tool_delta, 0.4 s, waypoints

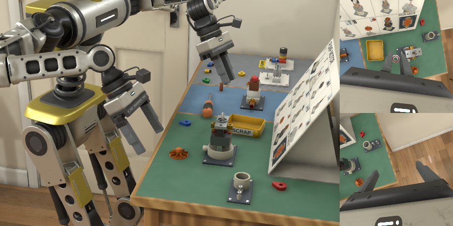R -42 569 1102, 51 84 -19, -34 0 -94, 102. L 169 551 1438, 39 88 -28, -58 1 -81, 20. Base. Camera 753, 0 42 91, 100 -1 0

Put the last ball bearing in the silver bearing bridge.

R500500500500500500500 L519574534494500511480 B500500500
